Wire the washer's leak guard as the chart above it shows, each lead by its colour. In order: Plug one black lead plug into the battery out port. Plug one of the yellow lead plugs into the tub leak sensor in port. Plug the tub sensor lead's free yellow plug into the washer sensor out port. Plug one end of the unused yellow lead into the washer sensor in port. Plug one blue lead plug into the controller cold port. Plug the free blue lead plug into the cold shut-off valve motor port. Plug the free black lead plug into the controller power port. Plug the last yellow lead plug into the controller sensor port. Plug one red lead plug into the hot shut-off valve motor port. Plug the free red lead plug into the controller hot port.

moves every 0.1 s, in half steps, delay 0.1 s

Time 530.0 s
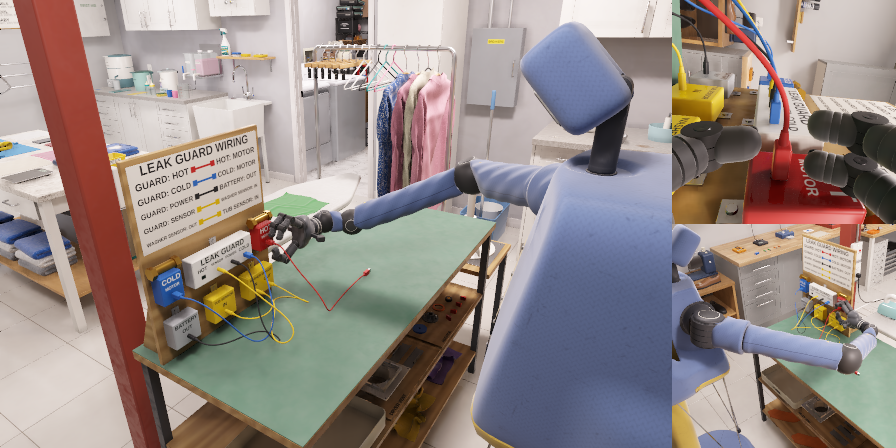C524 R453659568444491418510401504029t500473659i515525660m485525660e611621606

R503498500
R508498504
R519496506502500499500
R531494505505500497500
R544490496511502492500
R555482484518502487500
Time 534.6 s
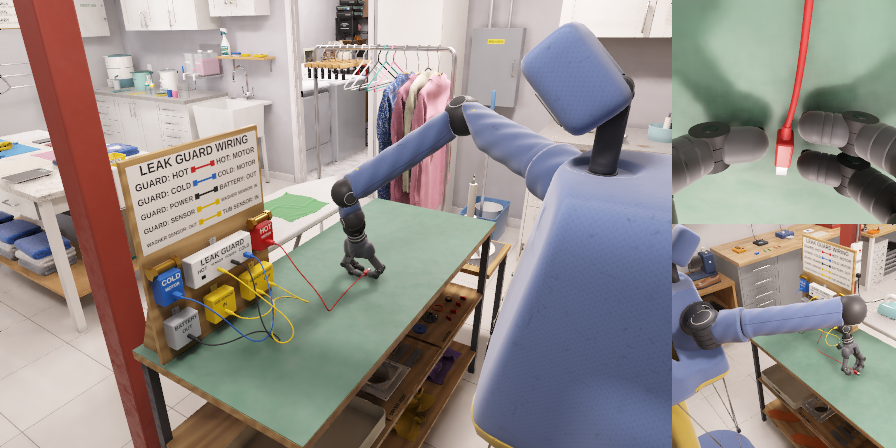C524 R525710609518594528415500553019t500478659i515518657m485520660e599573604

hold
Ri500504505
Rt500506500i500499503m500495500
Ri500498503
Rm500495500
Rt500504500i500498502m500495500
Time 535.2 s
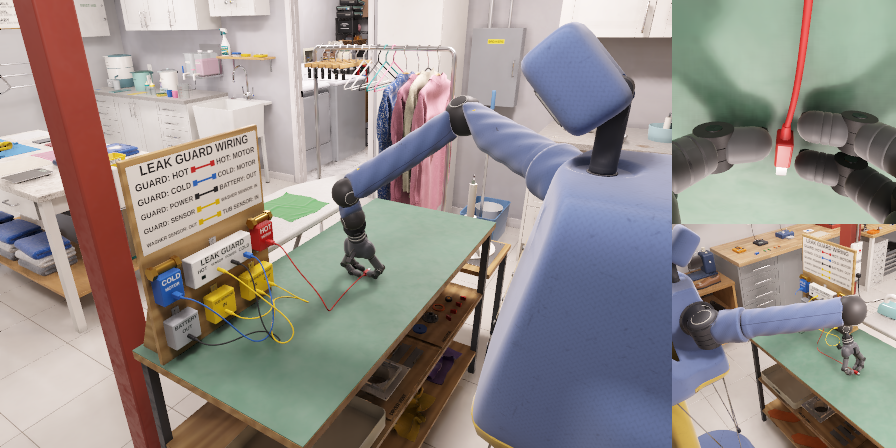C524 R525710609517594528415500553012t500483659i515517658m485517660e599573604

Rt500503500i500498502m500495500
Rt500503500i500502503m500495500
Rt500508495i500495499m500492496
Rt500518487i500486494m500484490
Rt500525481i500479490m500478485
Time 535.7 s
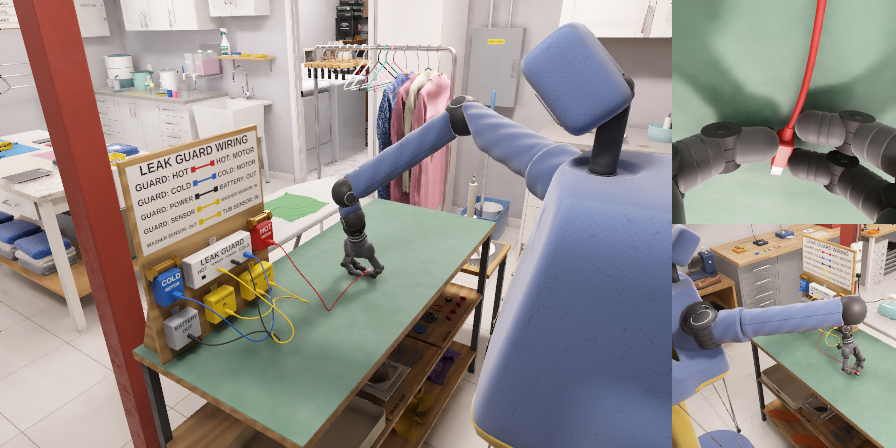C524 R525710609517594528415500553007t500485659i515516658m485513661e599573604

R502502496i500481491
Rm500477486
R502498496
R501494494
R498490494
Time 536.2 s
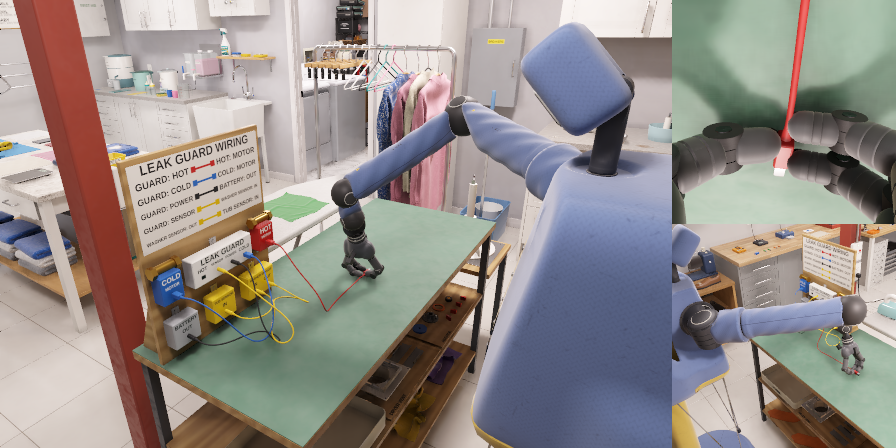C524 R525711608518594528415500553004t500486658i515512657m485513660e599573604

R496476491t500524482i500484492m500477486e499488498
R494458485t500521485i500486494m500480489e494476495
R493450483t500519487i500489495m500482490
R492452486i500488494
R495466489
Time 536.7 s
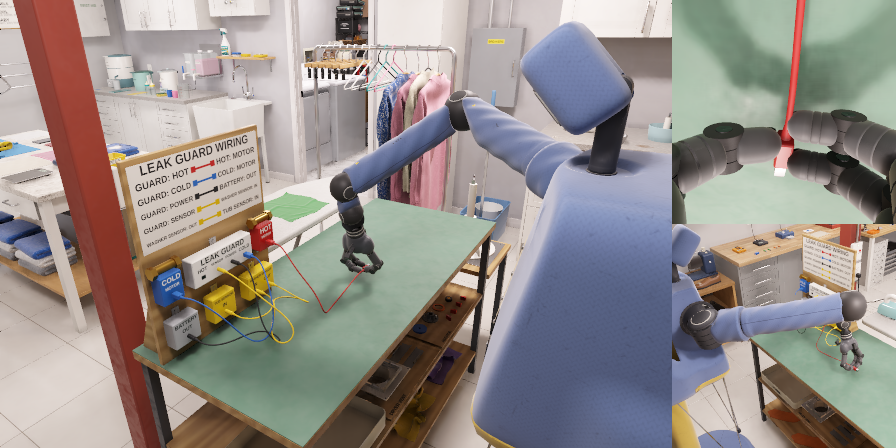C524 R524702606518594528415500552004t500486659i515512658m485513661e599567603

Rt500520486i500487493m500480489
Rt500523484i500485492m500478488
Rt500525481i500483490m500477486
Rt500526480i500482490m500475485
hold
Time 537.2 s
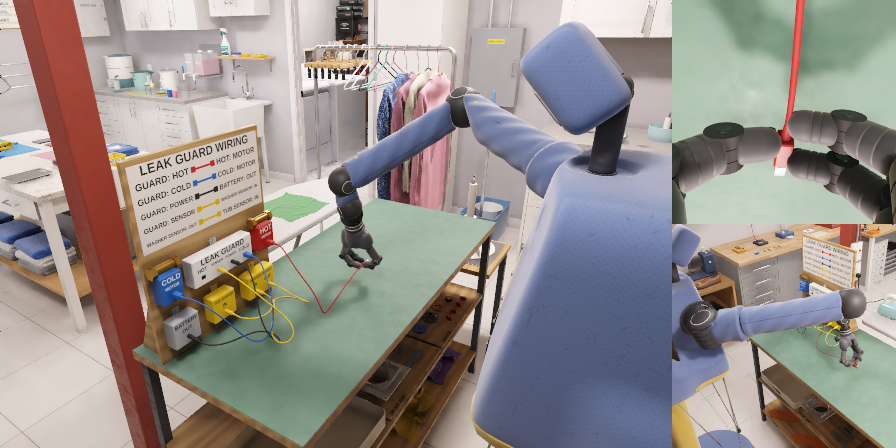C524 R523700605518594528415500552004t500487659i515511658m485513661e599566603

R499492496501498502500
R498482490501494504500
R495468479500486507500
R489450466499476513500
R485434454498468518500t500525482i500483491m500477486e563470507
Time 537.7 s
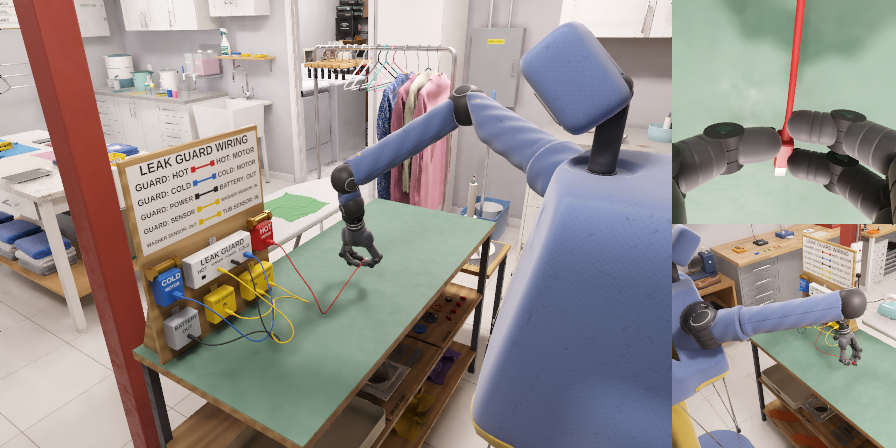C524 R522695602511595530411497545003t500487659i515511658m485513661e605563604

R483420448499462523500t500526479i500482489m500475484e581468507
R480412443497460524500e595478510
R479408442494458526500e603488508
R478412444491458526500e605498507
R477414443491458526500e605510507
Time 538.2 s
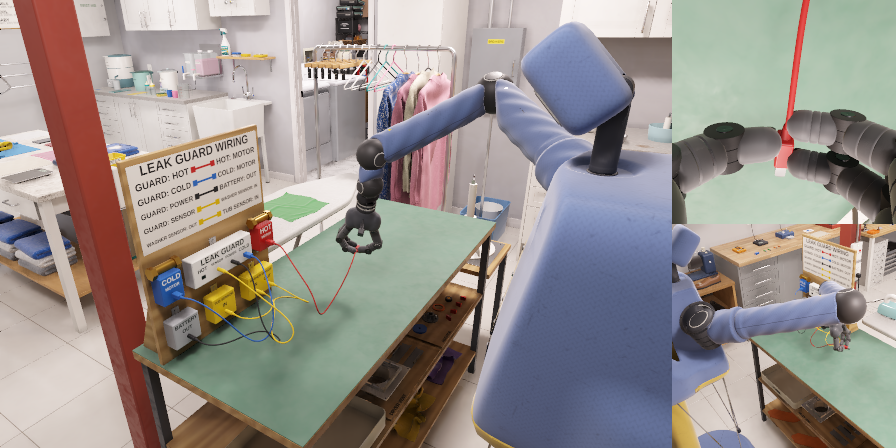C524 R516673587479595525403476510003t500487659i515511658m485513661e629556605

R470418440489460527500e597518506
R464428435489462530500e588524504
R457440432488464532500e579536505
R450450428488466538500e567548505
R443460425486468539500e556554507
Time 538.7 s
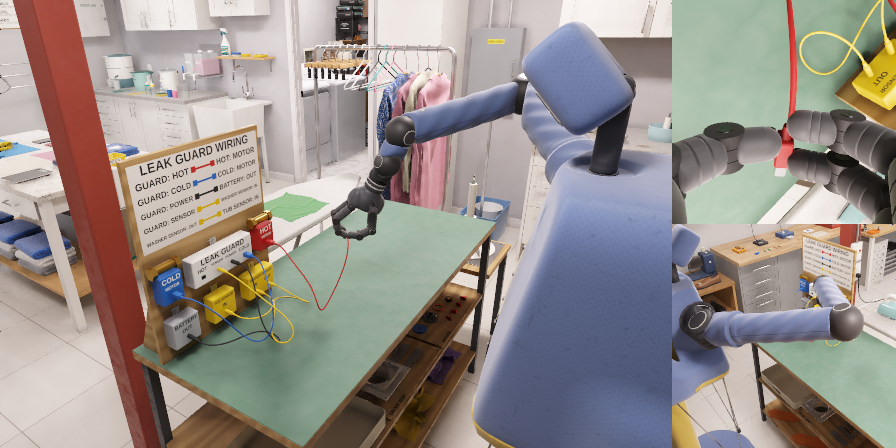C524 R505653570449586505415451480003t500487659i515511658m485513661e648561606

R439462423484470540500e547560508
R441464422483470541500e536562506
R439464423480470541500e525560507
R439464423477472540500e507556507
R437464424477472540500
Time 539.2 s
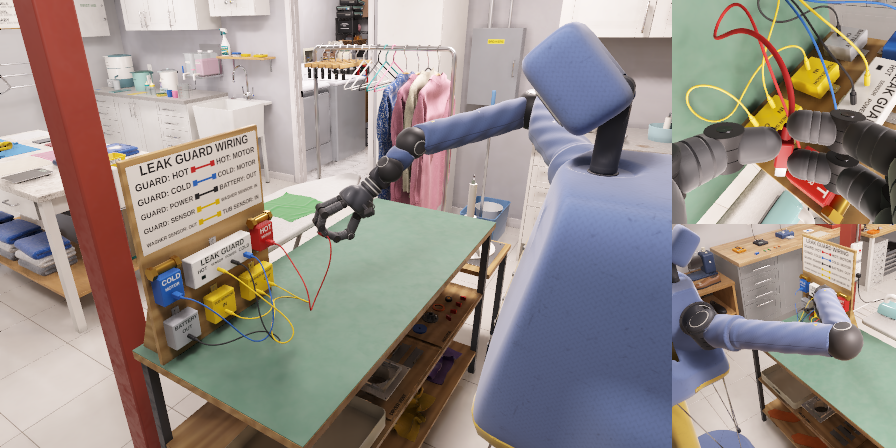C524 R488643548425561476446422470003t500487659i515511658m485513661e652573608

R437470424478472538500
R435478424476476536500e454558510
R432488423477480533500e432558508
R428500426479484529500e422564508
R425510423479486529500e405572503
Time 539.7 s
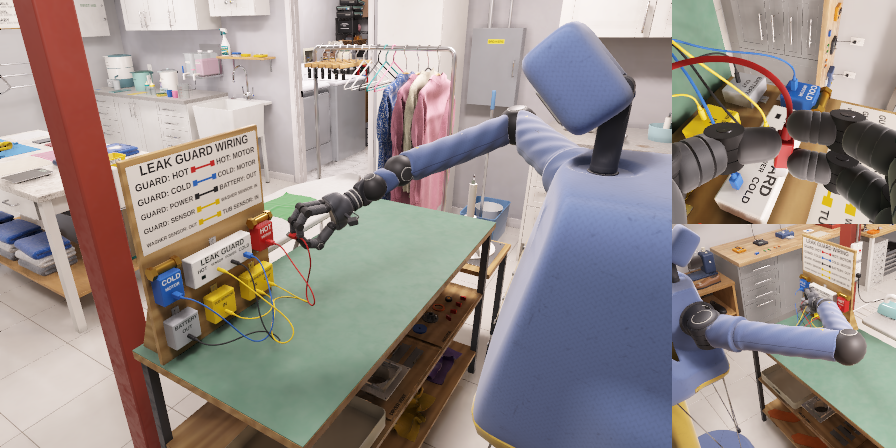C524 R470636527419529450479405479003t500487659i515511658m485513661e635586610

R426516425479490527500e403578497
R426522425481492525500e398584491
R424524426483492524500e393588482
R427528434483494521500e398586476
R432544452485496518500e414586475
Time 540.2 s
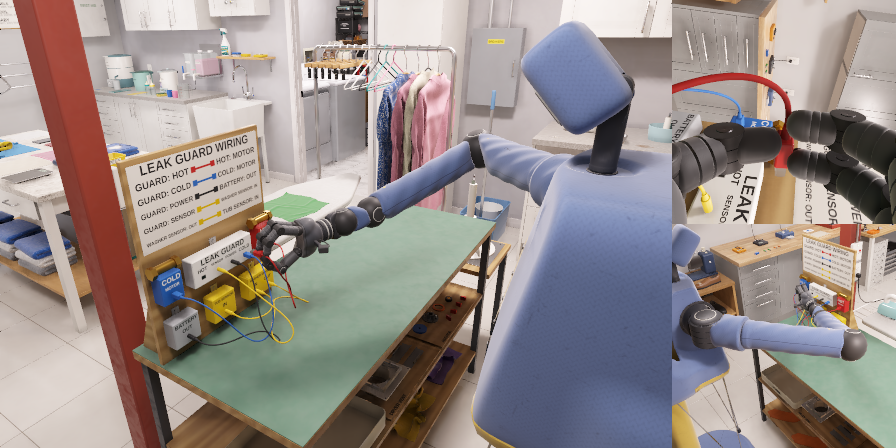C524 R450640507421502439503400494003t500487659i515511658m485513661e607606607

R440552474490496514500
R447558498
R451554514497500502500
R453544520e466534482
R454534525500502500500e467522484
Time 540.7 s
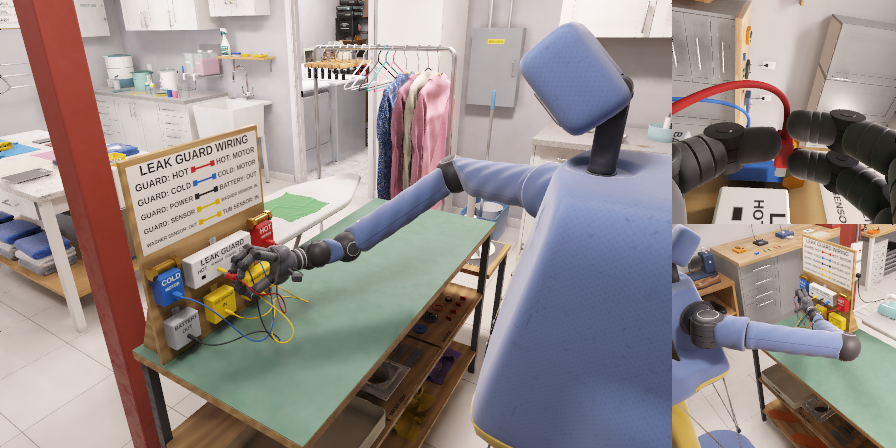C524 R434654505423491437510401501003t500487659i515511658m485513661e593620601

R458520524e472512488
R468512520
R478506513
R487502506
R494498502
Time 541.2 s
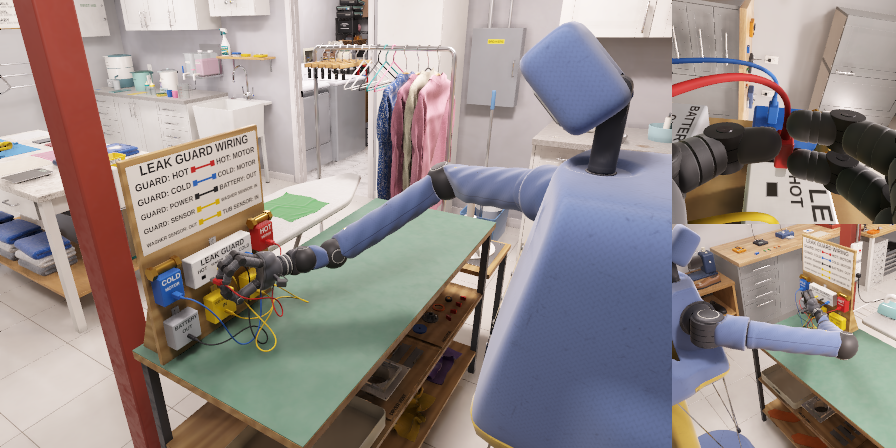C524 R425659511423491437511401501003t500487659i515511658m485513661e587623599

hold
hold
hold
R494498499500502500500
R488498501500504500500
R487498502500504500500
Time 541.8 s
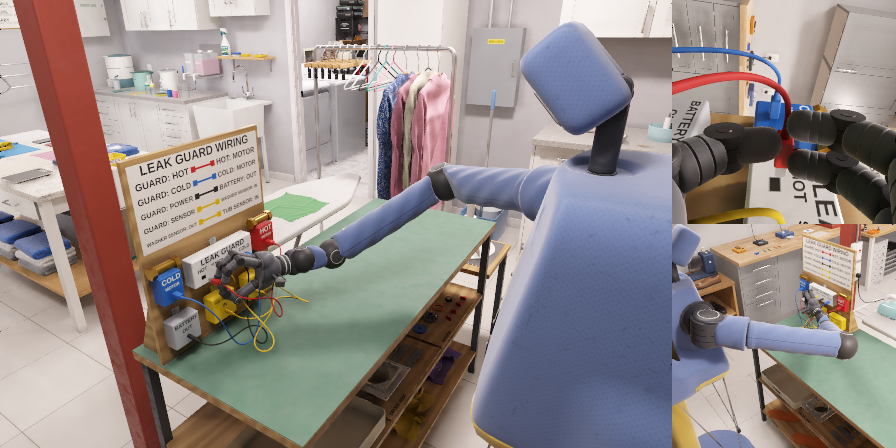C524 R423659512422491439510401501003t500487659i515511658m485513661e587623598

R485498503500504500500
R485498506
R486498505
R491498504
R492498503
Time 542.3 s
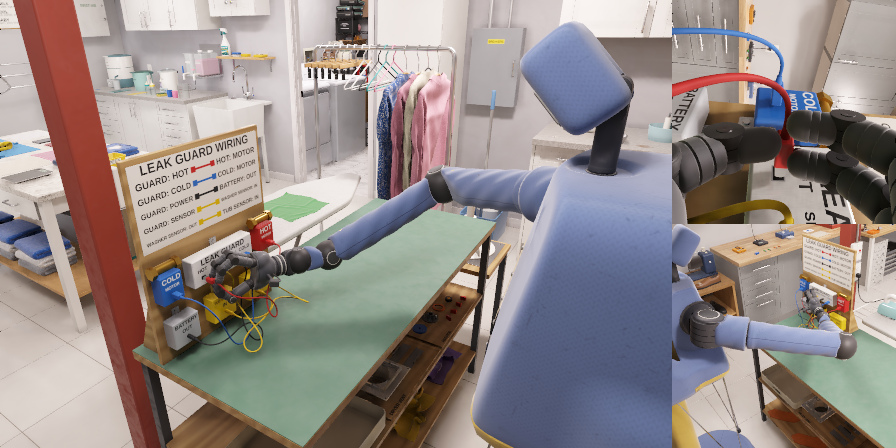C524 R419659514420491441511401501003t500487659i515511658m485513661e585625597

R494496502
hold
hold
hold
R496496501
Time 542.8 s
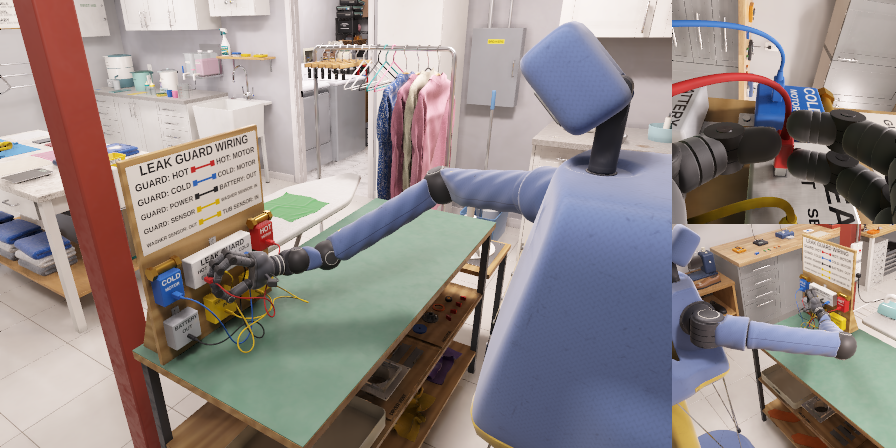C524 R419659514420490441511401502003t500487659i515511658m485513661e585625597

R492496503502498499500e492492499
R491496504e492492499
R489496505e491498497
Re493500497
R493496505
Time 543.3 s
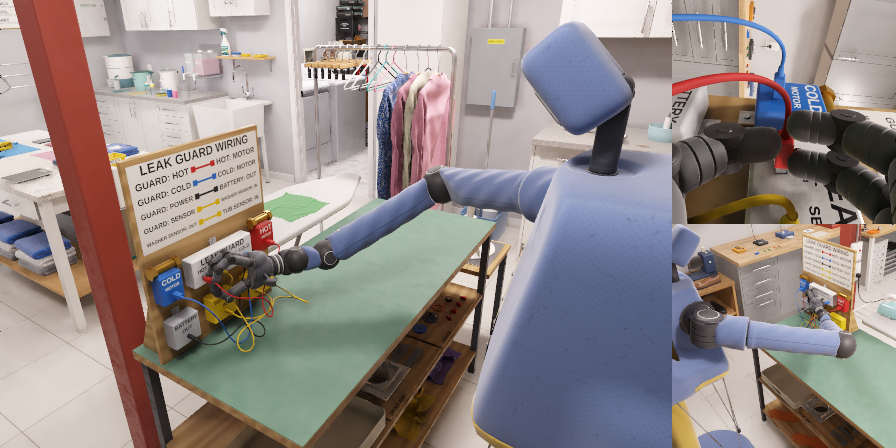C524 R418659515420491441510401502003t500487659i515511658m485513661e584625597

hold
hold
R490496507
R485496510
R482496513
